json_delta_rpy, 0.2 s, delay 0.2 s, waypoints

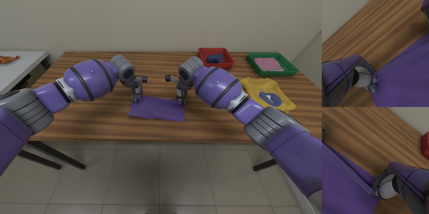R 579 -93 21, -35 2 -94, 93 -6 -35, 0, tips 11 49 122, 22 48 125, 5 56 128, -13 49 122. L 595 118 25, -29 4 -96, -95 12 29, 0, tips 21 -60 120, 21 -71 125, 5 -38 120, -12 -52 121. Base. Head 0 52. Camera 169 0 505, 62 0 -78, 0 -100 0

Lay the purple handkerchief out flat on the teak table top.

{"right": {"position": {"x": 8.6, "y": -1.3, "z": 1.0}, "rotation": {"roll": -0.6, "pitch": -11.1, "yaw": 0.0}, "grip": 0.14, "thumb": {"thumb_x": 5.3, "thumb_y": -20.2, "thumb_z": 2.6}, "index": {"index_x": -1.3, "index_y": 14.4, "index_z": -0.2}, "middle": {"middle_x": -1.0, "middle_y": 4.6, "middle_z": -2.7}, "ring": {"ring_x": 0.0, "ring_y": 13.2, "ring_z": -0.3}}, "left": {"position": {"x": 12.4, "y": -1.2, "z": 1.0}, "rotation": {"roll": -1.1, "pitch": -9.0, "yaw": 0.1}, "grip": 0.19, "thumb": {"thumb_x": -7.1, "thumb_y": 35.7, "thumb_z": 4.4}, "index": {"index_x": 0.1, "index_y": 12.4, "index_z": 0.2}, "middle": {"middle_x": -0.9, "middle_y": -28.7, "middle_z": 6.4}, "ring": {"ring_x": 0.0, "ring_y": -9.3, "ring_z": 0.9}}, "base": {"forward": -0.1, "left": -0.5, "turn_left": 0.0}, "head": {"pan": -0.1, "tilt": 0.0}}
